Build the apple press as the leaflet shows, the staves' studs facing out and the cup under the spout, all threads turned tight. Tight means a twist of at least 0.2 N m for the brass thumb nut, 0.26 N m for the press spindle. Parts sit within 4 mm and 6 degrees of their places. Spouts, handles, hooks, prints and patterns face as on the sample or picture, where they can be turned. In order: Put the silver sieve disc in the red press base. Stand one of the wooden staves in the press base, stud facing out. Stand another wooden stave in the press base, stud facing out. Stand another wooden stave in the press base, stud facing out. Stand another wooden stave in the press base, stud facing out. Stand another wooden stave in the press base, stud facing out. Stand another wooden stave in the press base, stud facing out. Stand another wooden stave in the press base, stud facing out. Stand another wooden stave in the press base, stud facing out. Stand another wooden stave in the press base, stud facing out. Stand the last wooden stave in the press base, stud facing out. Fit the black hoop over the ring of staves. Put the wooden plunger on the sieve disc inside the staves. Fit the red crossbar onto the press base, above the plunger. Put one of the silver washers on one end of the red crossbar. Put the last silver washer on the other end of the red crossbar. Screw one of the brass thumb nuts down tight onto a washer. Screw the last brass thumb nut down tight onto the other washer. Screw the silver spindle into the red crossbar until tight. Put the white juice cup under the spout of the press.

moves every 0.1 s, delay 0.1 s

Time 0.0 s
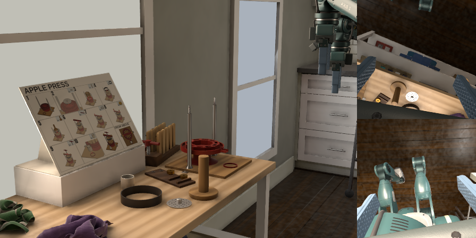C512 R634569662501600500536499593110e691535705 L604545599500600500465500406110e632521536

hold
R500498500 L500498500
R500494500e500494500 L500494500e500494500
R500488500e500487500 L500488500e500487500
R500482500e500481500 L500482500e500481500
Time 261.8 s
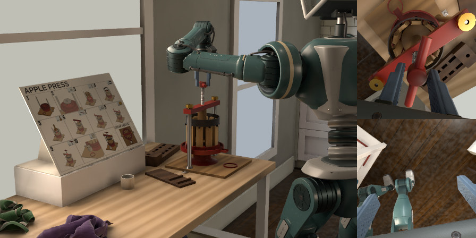C512 R672589752500600500594500533110e740529720 L524574728500600499401500484032e502541660

L501499500
L502489500501500499500e501491500
L504478501e503482502
L516481502e505482506
L532494503e507485511
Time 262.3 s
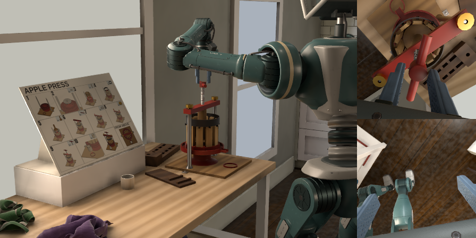C512 R672589752500600500594500533110e740529720 L525569728501600500401501483032e503536661

L530509503e505494509
L514518502
L502517500
hold
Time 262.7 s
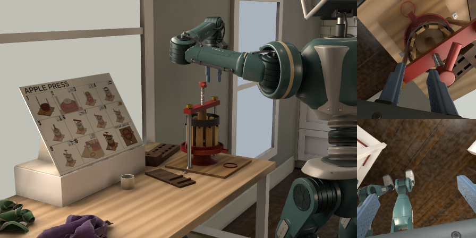C512 R672589752500600500594500533110e740529720 L535572730501600500401501484032e504535663

hold
hold
Re499505500 L500500494500497500468
L498500487501494500500
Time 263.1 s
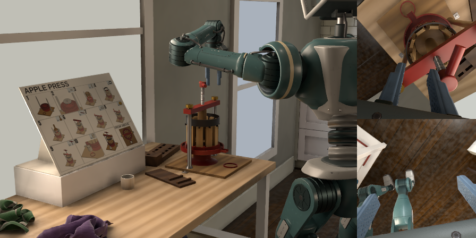C512 R672589752500600500594500533110e740529720 L534574729501600500401501484032e504536663

L492500479501492500500
L484499474501492500500
L474500478500493500500
L467500487500493500500
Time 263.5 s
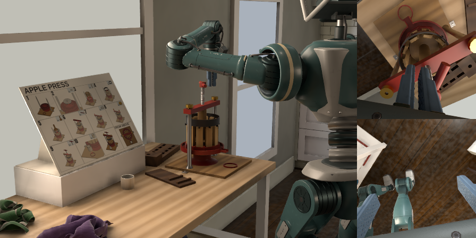C512 R672589752500600500594500533110e740530719 L530574720501600501404501473000e500539652

L465500501499492500500
L467501513499492500500
L476501525500493500500
L486501533500493501500
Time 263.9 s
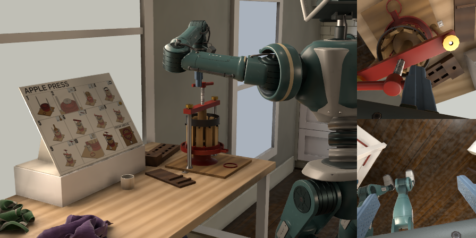C512 R672589752500600500594500533110e740530719 L516574722501600501407501462000e500540652

L501501535500493501500
L513501533500493501500
L525501525501493500500e511493523
L532500515501492500500
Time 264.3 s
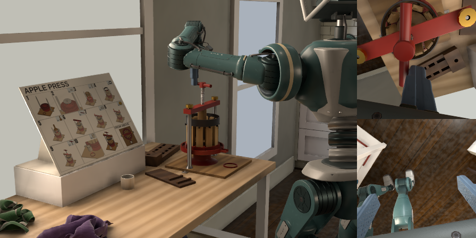C512 R672589752500600500594500533110e739530719 L518574735501600500412501453000e505538665

L535500501500492500500
L533500488500493500500
L525500476
L515500468
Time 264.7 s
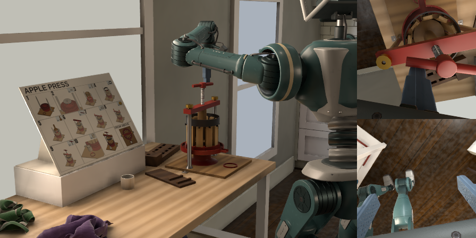C512 R672589752500600500594500533110e740530719 L531574735500600501417501444000e505537665

L502500465500500500500
L489500466
L477500474
L469501484
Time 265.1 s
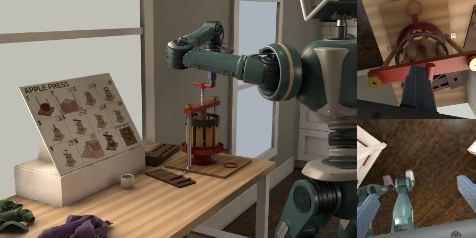C512 R672589752500600500594500533110e740530719 L531574721500600502417501444000e500539653

L465501497
L466501510
L473501523
L483501531
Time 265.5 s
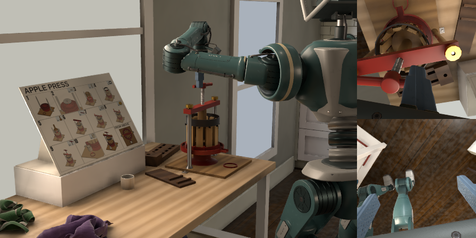C512 R672589752500600500594500533110e740530719 L519574720501600501417501444000e499540650

L497501535e510494528
L509500534e513491532
L522500527
L531500518
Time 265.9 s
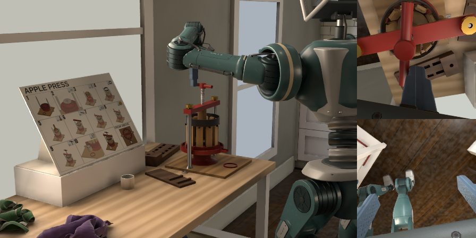C512 R672589752500600500594500533110e739530719 L517575734501600500417501444000e504538664

L535500505
L534500492
L528501479
L519501470
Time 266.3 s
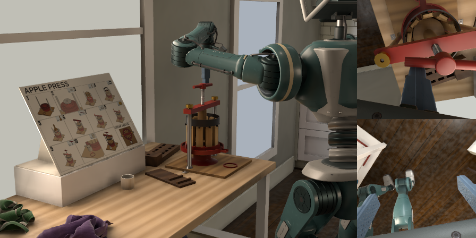C512 R672589752500600500594500533110e740530719 L531575735500600501417501444000e505537665

L505500465
L492500465
L479500471
L471500481
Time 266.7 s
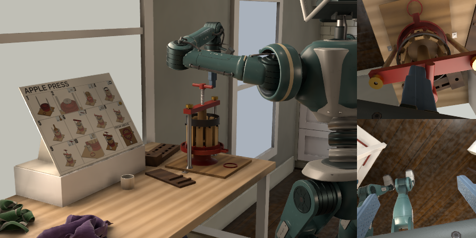C512 R672589752500600500594500533110e740530719 L532575722500600502417501444000e500539653

L466501494
L466501507
L470501519
L479501528e506495520
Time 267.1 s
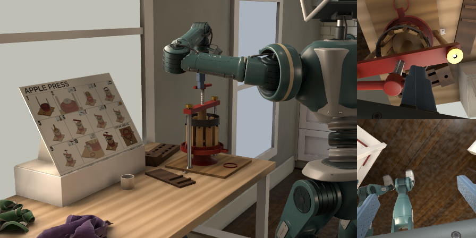C512 R672589752500600500594500533110e740530719 L518575720501600501417501444000e499541651

L493501534e509493527
L506500535
L519501531
L528501522
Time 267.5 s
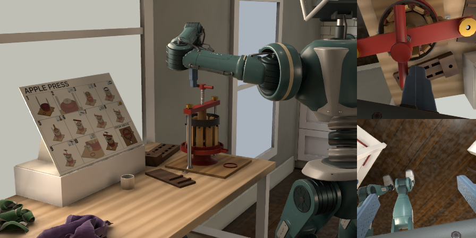C512 R672589752500600500594500533110e739530719 L516576733501600500417501444000e504538663

L534500508
L535500495
L530500482
L522500473
